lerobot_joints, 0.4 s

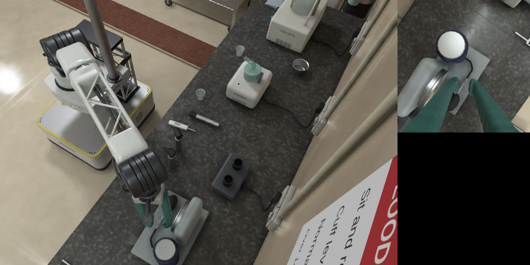R joints -63 46 42 0 91 35, 537 943 102, 1 1 -100, 47 -88 0, 33. Torso joints 230. Camera 717 1179 1197, -44 -23 -87, -51 86 3
{"j1.pos": -63.3, "j2.pos": 45.9, "j3.pos": 42.3, "j4.pos": -0.3, "j5.pos": 91.2, "j6.pos": 35.3, "grip.pos": 17, "t1.pos": 230.4}

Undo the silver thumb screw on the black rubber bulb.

{"j1.pos": -63.2, "j2.pos": 46.3, "j3.pos": 44.2, "j4.pos": -0.2, "j5.pos": 89.5, "j6.pos": 35.3, "grip.pos": 17, "t1.pos": 230.3}
